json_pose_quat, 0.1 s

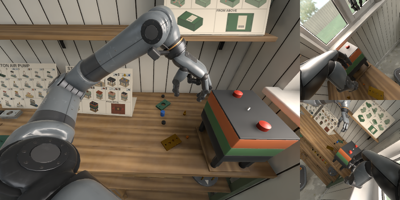R 291 -320 439, 0 1 -100, 77 64 1, 24, tips 16 26 124, 25 67 124, 6 67 125, -13 40 66. L 455 88 360, -1 -2 -100, -27 96 -2, 54, tips 17 -11 123, 27 -82 125, 6 -82 125, -13 -40 67. Base. Head 30 42. Camera 123 41 615, 64 37 -67, 50 -87 0
{"right": {"position": [0.291, -0.320, 0.439], "rotation": [0.001, 0.424, 0.905, 0.004], "gripper": 0.024, "thumb": [0.016, 0.026, 0.124], "index": [0.025, 0.067, 0.124], "middle": [0.006, 0.067, 0.125], "ring": [-0.013, 0.040, 0.066]}, "left": {"position": [0.455, 0.088, 0.360], "rotation": [0.004, 0.136, -0.991, 0.012], "gripper": 0.054, "thumb": [0.017, -0.011, 0.123], "index": [0.027, -0.082, 0.125], "middle": [0.006, -0.082, 0.125], "ring": [-0.013, -0.040, 0.067]}, "base": [0.000, 0.000, 0.000], "head": [0.522, 0.733]}

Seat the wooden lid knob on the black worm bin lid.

{"right": {"rotation": [0.001, 0.425, 0.905, 0.003], "thumb": [0.017, 0.026, 0.124], "index": [0.025, 0.068, 0.124], "middle": [0.006, 0.066, 0.125]}, "left": {"position": [0.443, 0.149, 0.350], "rotation": [0.009, 0.205, -0.979, 0.010], "gripper": 0.055, "index": [0.026, -0.082, 0.125], "middle": [0.006, -0.083, 0.125]}}
